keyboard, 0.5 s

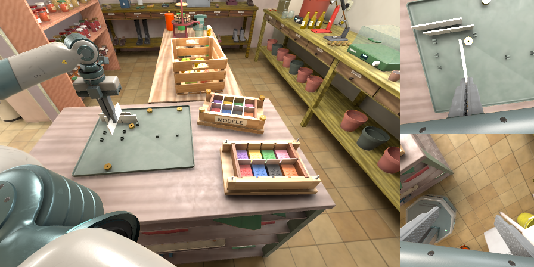R 527 394 18, 0 100 0, 83 0 -56, 128. L -338 442 523, -1 100 0, 100 1 8, 3. Base. Head 34 45. Camera 1425, 0 70 71, 100 0 0

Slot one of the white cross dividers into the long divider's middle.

L> d115 s32 e1 x3
